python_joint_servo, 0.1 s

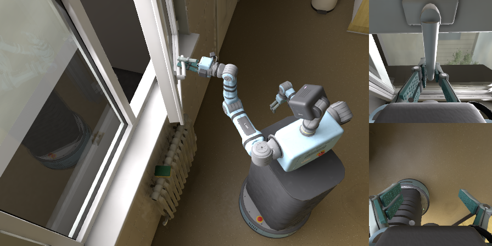R joints 23 3 68 0 -91 0, 418 -245 693, -1 -5 -100, -2 -100 5, 120. L joints 79 -4 99 -47 -88 90, 541 346 1417, 74 68 0, 1 -1 100, 16. Torso joints 340. Camera -380 656 2611, 46 -13 -88, -44 -89 -10
right.servo_j([0.399, 0.052, 1.181, -0.002, -1.584, 0.000])
right.gripper.move(0.120)
left.servo_j([1.381, -0.075, 1.724, -0.816, -1.537, 1.577])
left.gripper.move(0.016)
torso.move(0.340)

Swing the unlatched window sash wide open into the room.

right.servo_j([0.398, 0.048, 1.187, -0.007, -1.586, 0.001])
left.servo_j([1.382, -0.141, 1.723, -0.902, -1.525, 1.589])
left.gripper.move(0.000)
